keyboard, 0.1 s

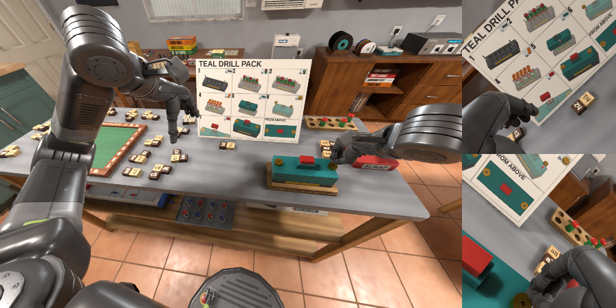R 297 356 283, 3 100 0, 9 0 100, 0, tips 16 52 118, 24 55 125, 5 55 122, -10 43 56, -22 42 51. L -132 246 339, 0 100 -1, -30 -1 -95, 96, tips 15 12 123, 21 -106 124, 4 -106 125, -13 -107 122, -28 -104 102. Base. Head 18 40. Camera 413, -3 73 68, 100 4 0

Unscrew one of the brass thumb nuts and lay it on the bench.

R> d1 index 0 -1 -1 middle 0 -2 -1 L> d1
